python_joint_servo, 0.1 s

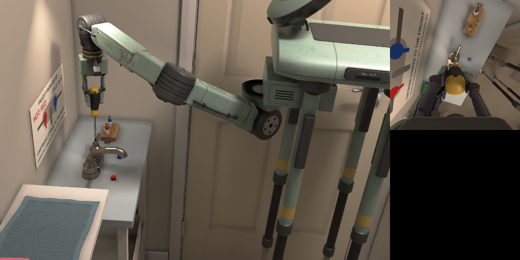R joints -43 119 85 81 62 99 -157, 767 -19 236, 0 0 -100, -90 -43 0, 31. Torso joints 618. Camera 331 1394 954, 6 -87 -49, -99 -10 6
arm.servo_j([-0.753, 2.070, 1.485, 1.412, 1.090, 1.720, -2.737])
arm.gripper.move(0.031)
torso.move(0.618)

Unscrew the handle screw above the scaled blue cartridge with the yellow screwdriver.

arm.servo_j([-0.751, 2.077, 1.477, 1.403, 1.085, 1.731, -2.761])
arm.gripper.move(0.021)
